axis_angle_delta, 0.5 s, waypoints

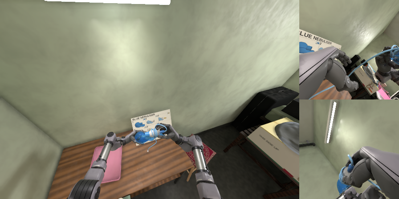R 589 -12 484, -40 89 24, 86 28 42, 28, tips 14 24 125, 22 65 125, 5 68 126, -12 43 56, -28 40 51. L 625 92 326, -19 -98 -10, -98 19 -3, 60, tips 15 -9 124, 24 -84 126, 5 -84 125, -11 -40 66, -27 -38 60. Base. Head 6 40. Camera 245 9 1028, 76 8 -64, 10 -99 0

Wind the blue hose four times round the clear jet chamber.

right position: -0.1 -1.1 0.6; rotation: 0.96 -0.21 -0.21 4.8; gripper: 1.3; thumb: 0.2 2.1 -0.6; index: -0.1 -0.9 -0.3; middle: 0.0 -1.1 -0.4; ring: 0.0 0.0 0.0; little: 0.0 0.0 0.1
left position: 0.0 0.0 0.0; rotation: -0.64 0.68 0.36 0.2; thumb: 0.0 -0.1 0.0; index: 0.0 0.0 0.0; middle: 0.0 0.0 0.0; ring: 0.0 0.0 0.0; little: 0.0 0.0 0.0
base: 0.0 0.0 0.0
head: -0.1 0.0
